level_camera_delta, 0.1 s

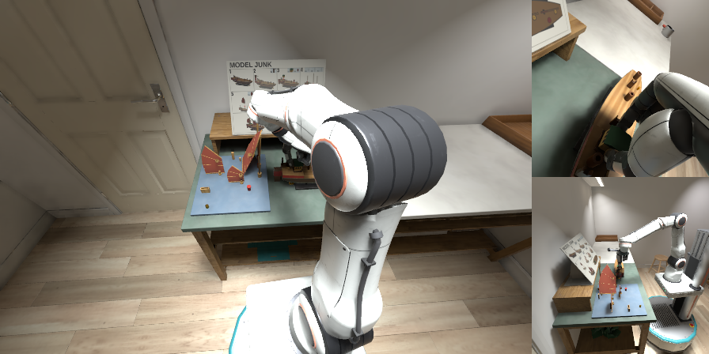R 130 525 569, 1 100 3, 100 -2 9, 12, tips 21 42 176, 22 88 177, 9 64 89, -14 61 80, -31 58 74. Base. Head -8 47. Camera 648, 0 73 68, 100 0 0

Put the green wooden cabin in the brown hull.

R499504501499500500488t501512497i502488496m500500500r500500499l501501500 B500500500
